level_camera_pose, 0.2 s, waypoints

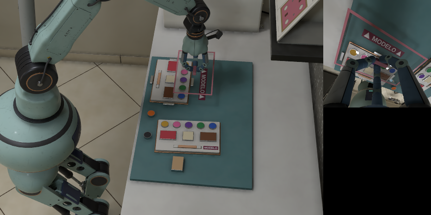R 81 1322 1354, 1 100 0, -12 0 -99, 11, tips 0 -13 146, 12 7 147, -12 7 147. Base. Camera 1408, -2 75 66, 100 3 0
R520831589501600500488500401011t500500500i500500500m500500500 B500500500

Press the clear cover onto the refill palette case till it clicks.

R501833591500600500488500401000t500505498i492496496m508496496
